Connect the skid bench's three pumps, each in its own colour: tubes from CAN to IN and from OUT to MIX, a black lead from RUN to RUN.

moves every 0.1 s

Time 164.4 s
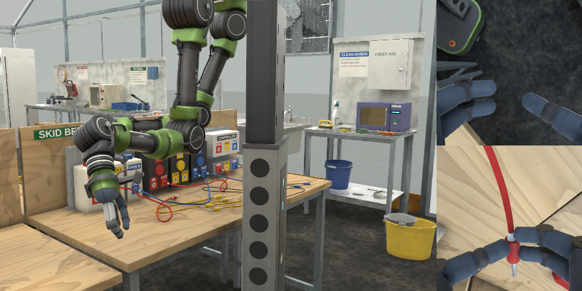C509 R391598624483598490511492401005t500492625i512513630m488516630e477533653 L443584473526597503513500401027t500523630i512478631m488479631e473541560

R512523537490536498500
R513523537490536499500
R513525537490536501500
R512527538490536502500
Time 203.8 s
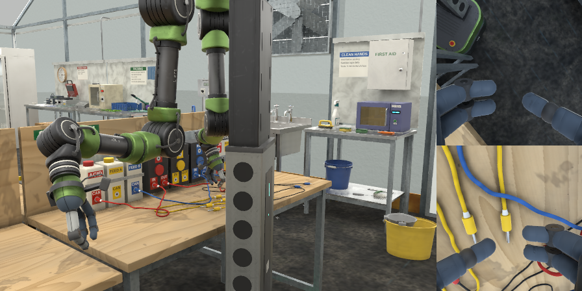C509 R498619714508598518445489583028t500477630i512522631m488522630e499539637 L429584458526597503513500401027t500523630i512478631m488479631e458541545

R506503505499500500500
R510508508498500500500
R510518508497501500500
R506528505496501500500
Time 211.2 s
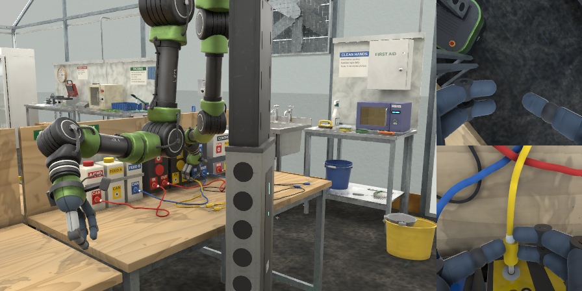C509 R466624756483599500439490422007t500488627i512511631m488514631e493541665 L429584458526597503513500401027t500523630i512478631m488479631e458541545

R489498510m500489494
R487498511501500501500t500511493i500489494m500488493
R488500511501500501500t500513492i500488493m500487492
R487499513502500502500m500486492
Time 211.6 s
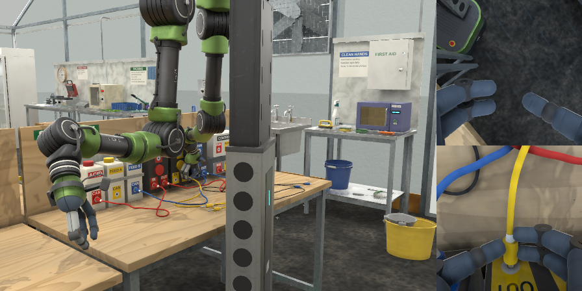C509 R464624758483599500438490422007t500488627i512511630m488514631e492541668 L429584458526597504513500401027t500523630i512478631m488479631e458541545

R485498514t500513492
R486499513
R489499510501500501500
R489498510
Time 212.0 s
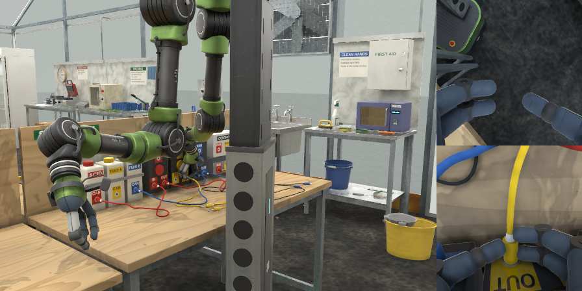C509 R462624760482598501438490422007t500489627i512511630m488514631e491541670 L429584458526597504513500401027t500523630i512478631m488479631e458541545

R489498510
hold
hold
R496499504
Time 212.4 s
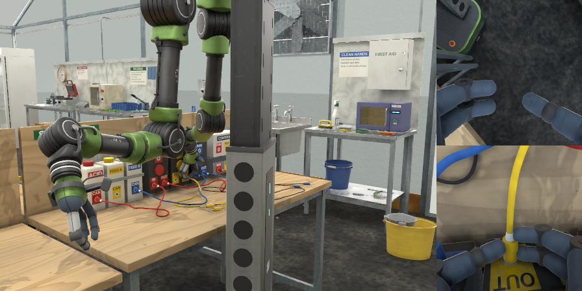C509 R461623760482598502439490422007t500489627i512511630m488513630e491541670 L430584457526597504513500401027t500523630i512478631m488479631e458541545

R502500499
R503501498
R502501498
hold
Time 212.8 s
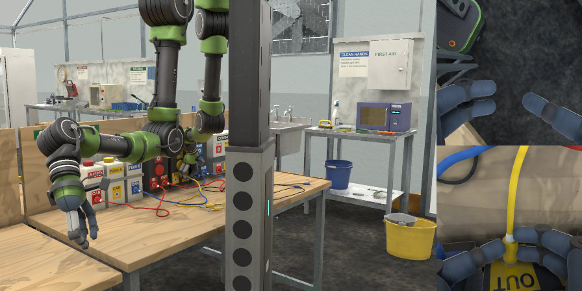C509 R462623760481598503439490421007t500489627i512511630m488513630e491541668 L429584458526597503513500401027t500523630i512478631m488479631e458541546

hold
hold
Rt500511493i500490494m500489494
Rt500503498i500498497m500496497
Rt500493502i500507500m500505500
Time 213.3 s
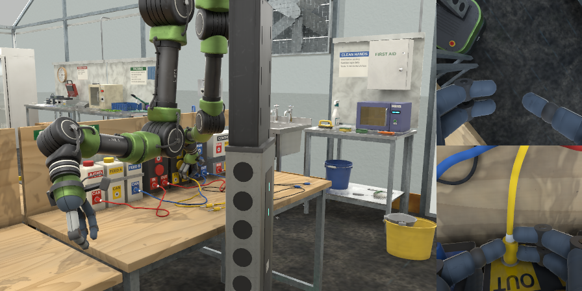C509 R462623760481598502439490422007t500488627i512512630m488513631e491541668 L429584458526597503513500401027t500523630i512478631m488479631e458541545

Rt500489503i500510500m500508500
Rt500489503i500510501m500509500
Ri500506501m500506501
R501499500t500497500i500502500m500502500
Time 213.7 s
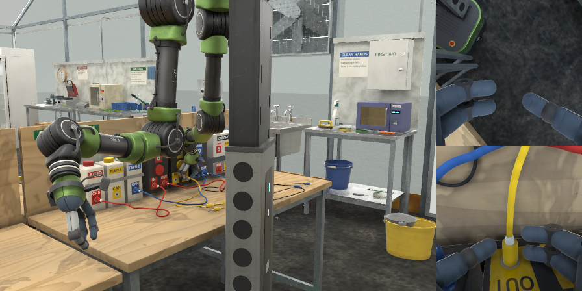C509 R462624759481598502439490422027t500477630i512521631m488522630e492541668 L429584458526597503513500401027t500523630i512478631m488479631e458541545

Rt500500499
Rt500501500
hold
R504495497
R509487491499500500500
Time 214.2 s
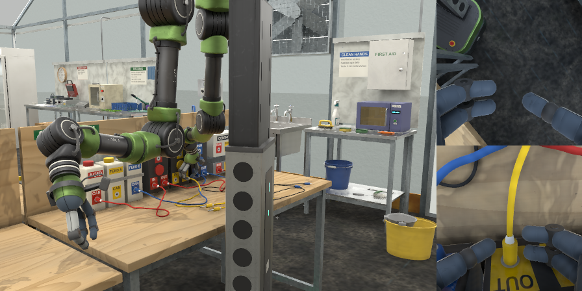C509 R462623759481598502439490422027t500477630i512521630m488522631e492541667 L429584458526597503513500401027t500523630i512478631m488479631e458541545

R513479478498500499500
R513473463498501499500
R508474449498504499500
R499481440497508499500
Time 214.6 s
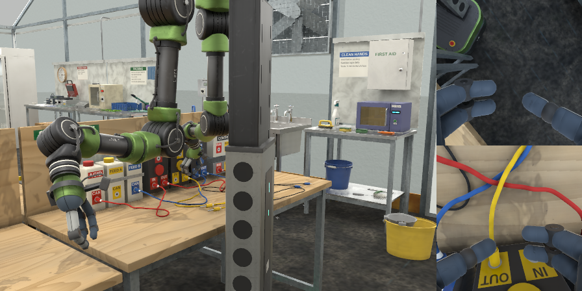C509 R466614745483598501436489424027t500477630i512521630m488522631e496541656 L429584458526597503513500401027t500523630i512478631m488479631e458541546

R492489435497513498500
R487494434498516498500
R486496434499519498500
R485497435500520498500
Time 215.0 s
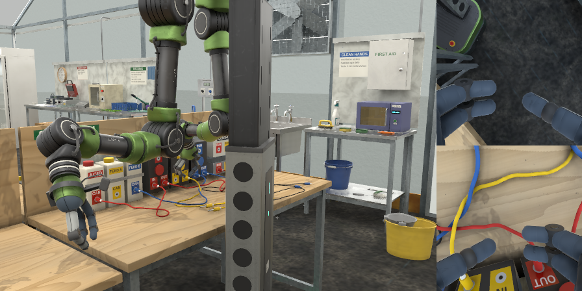C509 R461612722485599502422490438027t500477630i512521630m488522631e506540643 L429584458526597503513500401027t500523630i512478631m488479631e458541546

R486497435502522499500
R486497434504523501500
R487497435504524503500
R488497438504525505500
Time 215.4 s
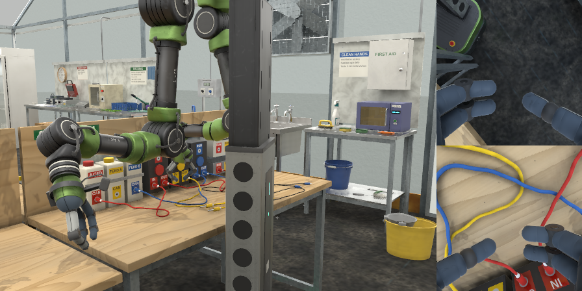C509 R456610699486598512408492462027t500477630i512521630m488522631e519537642 L429584458526597503513500401027t500523630i512478631m488479631e458541545

R488497440503524507500
R489497442502523508500
R488497443500523510500
R488497442497524510500
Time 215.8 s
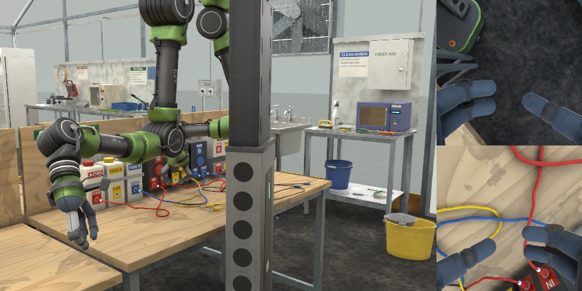C509 R452609679481596520402483489027t500477630i512521630m488522631e528535651 L429584458526597503513500401027t500523630i512478631m488479631e458541545

R487497440493524510500
R487497437490524508500
R487497435488524505500
R486497434487523502500
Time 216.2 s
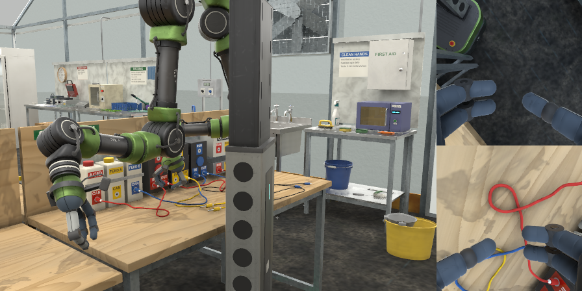C509 R447608656477596517405474520027t500477630i512521630m488522631e528536661 L429584458526597503513500401027t500523630i512478631m488479631e458541545

R485496434488522500500
R485496434488520498500
R485496434490519496500
R484496434493517493500
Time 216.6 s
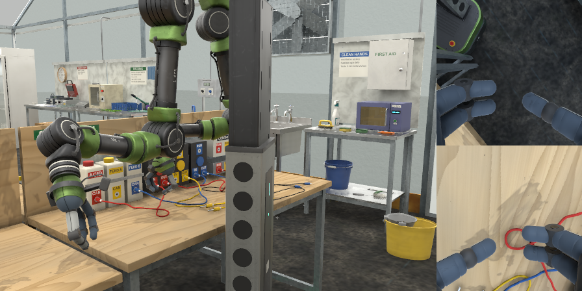C509 R442606633483598510413480545027t500477630i512521630m488522631e518538665 L429584458526597503513500401027t500523630i512478631m488479631e458541545

R485497436497513491500
R485497440501509489500
R487497447503505489500
R489497455504502490500
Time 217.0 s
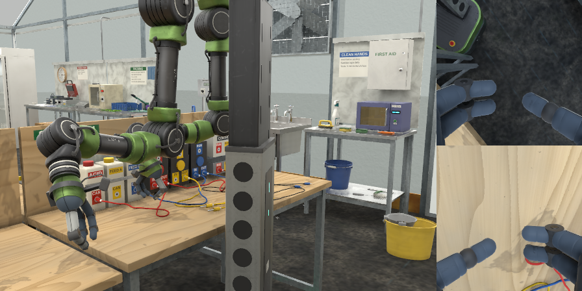C509 R437605613497599513416490553027t500477630i512521630m488522631e500541660 L429584458526597503513500401027t500523630i512478631m488479631e458541546

R493497468504500492500
R497498483
hold
hold
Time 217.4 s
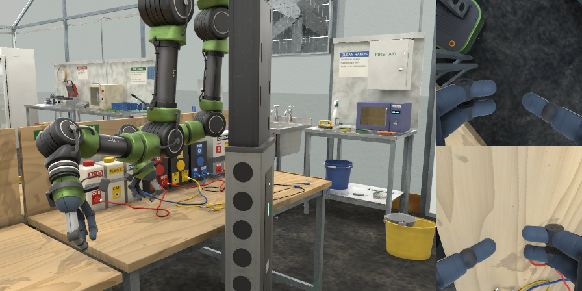C509 R436605607502599517415493553027t500477630i512521630m488522631e491541655 L429585458526597504513500401027t500523630i512478631m488479631e459541546

hold
hold
B500498498
B498491494
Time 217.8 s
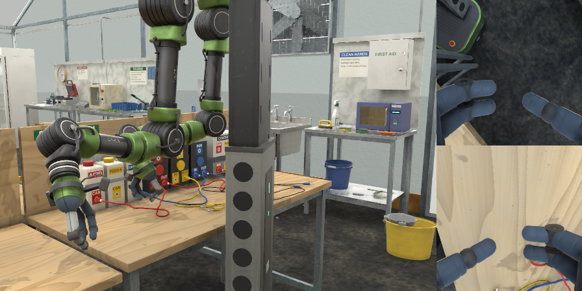C509 R436605607502599516416493553027t500477630i512521630m488522631e491541655 L428585458526597504513500401027t500523630i512478631m488479631e458541546

B496481488
B493470481
B491460474
B489452468
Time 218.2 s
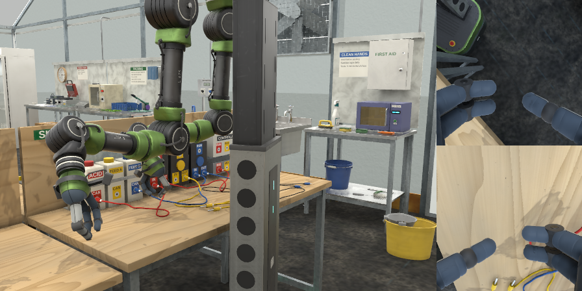C509 R444605623503599516419493559027t500477630i512521630m488522631e501541666 L427585475526597502506500400027t500523630i512478631m488479631e462541559

B488446464
B486441461
B485437458
B484434456
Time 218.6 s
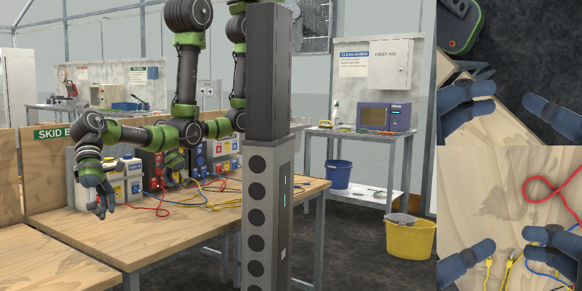C509 R461605653505599516427493568027t500477630i512521630m488522631e522541687 L427585508526596499494500400027t500523630i512478631m488479631e471541585

B484434456
B484434456
B485437457
B486441460
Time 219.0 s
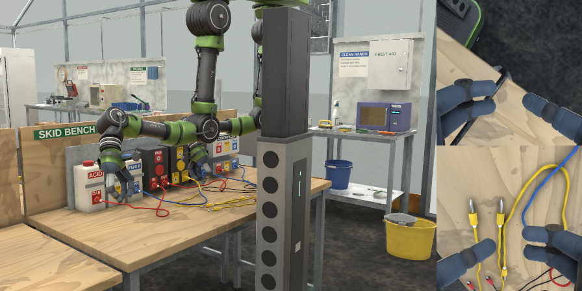C509 R484605682507599515436493577027t500477630i512521630m488522631e549541708 L431584543526597495481500402027t500523630i512478631m488479631e485541613

B487447465
B489453469
B492461474
B494470480
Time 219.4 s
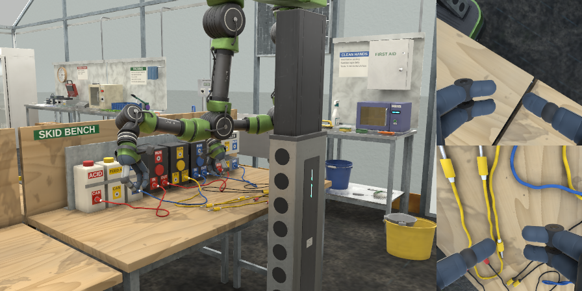C509 R502605700508599514443493582027t500477630i512521630m488522631e570541720 L437584565525597493473500404027t500523630i512478631m488479631e497541632

B496480487
B498491494
hold
hold
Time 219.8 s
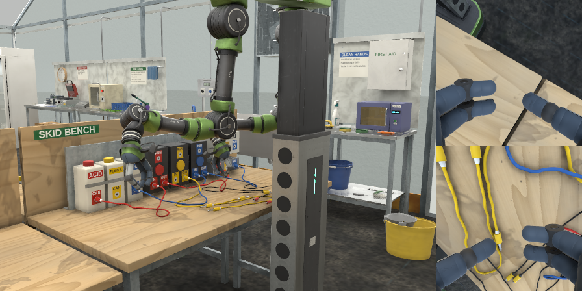C509 R505605703509599514445493583027t500477630i512521630m488522631e575541723 L438584570525597492471500404027t500523630i512478631m488479631e501541637

R509500501 B500500500
R522499506
R537499511
R544500513
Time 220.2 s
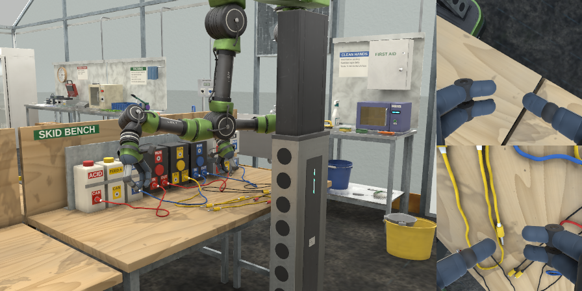C509 R512605704509599514445493583027t500477630i512521630m488522631e581542724 L437584569525597493471500404027t500523630i512478631m488479631e501541637

R544506512500499501500
R537515509
R524528505
R512538502500499500500
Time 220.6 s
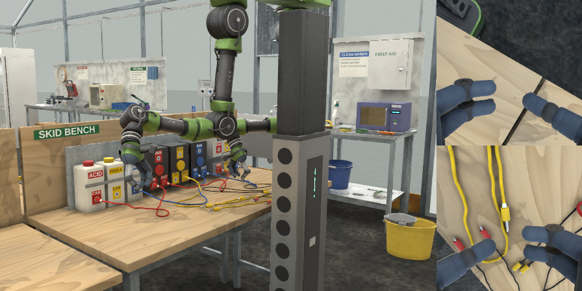C509 R524611707508599514444493582027t500477630i512521630m488522631e594540726 L438584569525597493471500404027t500523630i512478631m488479631e501541637

R503545501
R501546501
R501542501
R501535501
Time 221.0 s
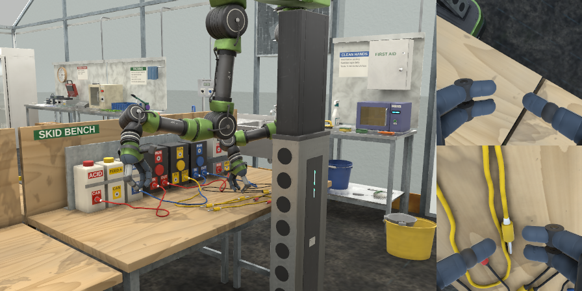C509 R524627708508599514443493582027t500477630i512521630m488522631e591541726 L437584569525597493471500404027t500523630i512478631m488479631e501541637

R502525500
R501515500
R501507500
hold
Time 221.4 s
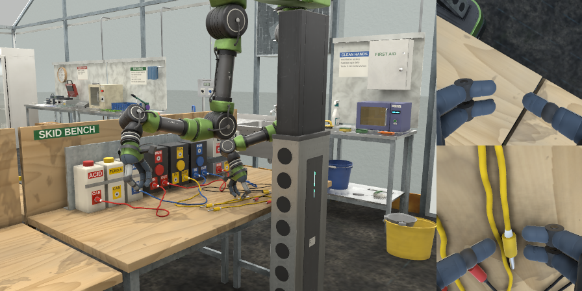C509 R525632708508599514443493582027t500477630i512521630m488522631e589541725 L438584569525597493471500404027t500523630i512478631m488479631e501541637

R498501504
R496500508
R493500511
R494500511
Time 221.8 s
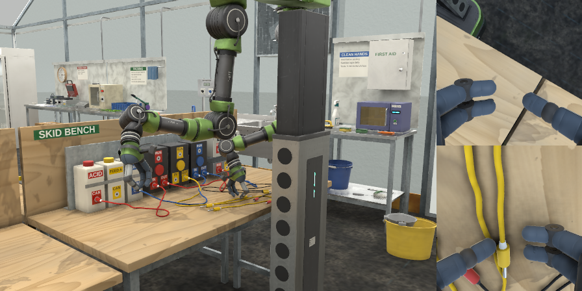C509 R523633710508599514443493582027t500477630i512521630m488522631e587541725 L438584569525597493471500404027t500523630i512478631m488479631e501541637

R495503508
R499506503
R503506497
R506503492
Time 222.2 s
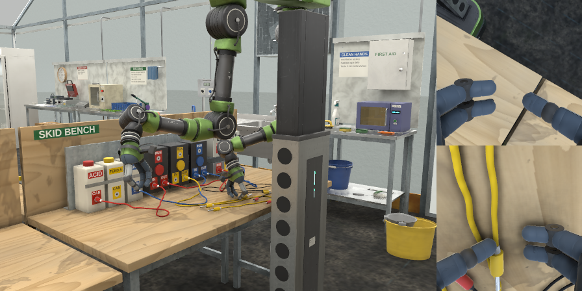C509 R522634711508599514443493582027t500478629i512521630m488522631e586541725 L438585569525597493471500404027t500523630i512478631m488479631e501541637

R508501489
R508499489
R506499492t500499500
hold
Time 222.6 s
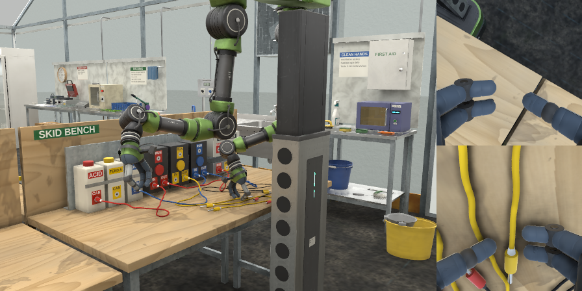C509 R524634708508599514443493582027t500478629i512521630m488522631e587541725 L438584569525597493471500404027t500523630i512478631m488479631e501541637

hold
hold
R505499504499503500500
R510499508499507500500
